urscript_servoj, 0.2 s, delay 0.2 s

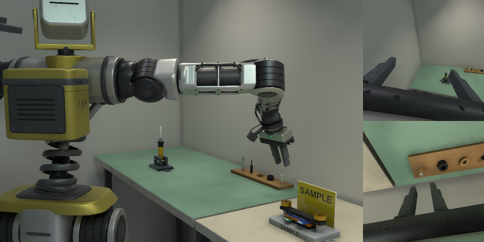R joints 40 93 -58 91 -107 58 -124, 384 -602 891, 25 -27 -93, 75 66 0, 28. L joints 36 67 53 133 -70 88 3, 265 295 1347, 84 -54 -8, -53 -77 -34, 110. Torso joints 417. Base. Camera -925 -449 1188, 98 14 -12, 15 -99 0
servoj([0.6970, 1.6191, -1.0166, 1.5957, -1.8623, 1.0124, -2.1686]) # right
rq_move(191) # right
servoj([0.6367, 1.1607, 0.9187, 2.3155, -1.2278, 1.5382, 0.0523]) # left
rq_move(0) # left
set_torso([0.417])
set_base([0.000, 0.000, 0.0000])

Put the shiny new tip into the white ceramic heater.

servoj([0.6759, 1.5992, -1.0335, 1.5798, -1.8820, 0.9784, -2.1503]) # right
servoj([0.6365, 1.1618, 0.9173, 2.3159, -1.2283, 1.5366, 0.0528]) # left
set_base([0.000, 0.000, 0.0003])
